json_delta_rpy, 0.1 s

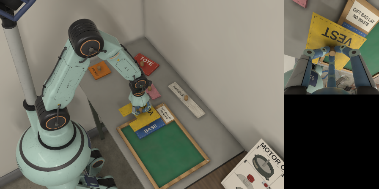R 347 -21 82, 0 0 -100, -1 -100 0, 13, tips 0 -13 145, 14 9 146, -12 7 145. Base. Camera 15 -823 1425, 23 53 -81, 89 -46 -4

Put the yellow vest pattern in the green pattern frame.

{"arm": {"position": {"x": 12.4, "y": -26.9, "z": 0.3}, "rotation": {"roll": 0.1, "pitch": 0.0, "yaw": -0.4}, "grip": 0.13}}
